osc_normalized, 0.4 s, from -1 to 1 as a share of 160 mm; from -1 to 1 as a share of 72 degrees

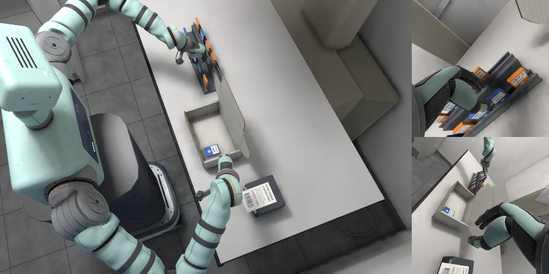R 427 -209 252, 15 0 -99, 35 94 5, 26, tips 13 20 104, 18 59 106, 4 59 105. L 516 311 101, 0 0 -100, -100 -1 0, 28, tips 13 -19 104, 18 -59 105, 3 -60 105. Base. Camera 279 -446 1217, 12 35 -93, 94 -34 -1

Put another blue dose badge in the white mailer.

[0.000, 0.000, 0.000, 0.000, 0.000, 0.000, 0.35, 0.000, 0.000, 0.000, 0.000, 0.000, 0.000, 0.000, 0.000, 0.000, 0.013, 0.004, -0.037, 0.000, 0.000, 0.000, 0.30, 0.000, 0.000, 0.000, 0.000, 0.000, 0.000, 0.000, 0.000, 0.000, 0.000, 0.000, 0.000]
